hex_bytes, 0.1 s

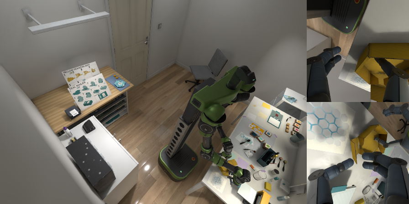R 876 1425 349, 9 87 49, 17 -50 85, 17, tips 0 -17 129, 12 17 131, -12 17 131. L 847 1488 518, -30 94 -15, 88 21 -42, 80, tips 0 49 146, 12 -48 147, -12 -48 147. Base. Camera 2278, 7 76 65, 100 -10 0

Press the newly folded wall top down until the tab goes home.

7FE7E97F07EB7F87FCC1280080080080080080080080D8007FD804802800800800509800800800800800800800800800800800800
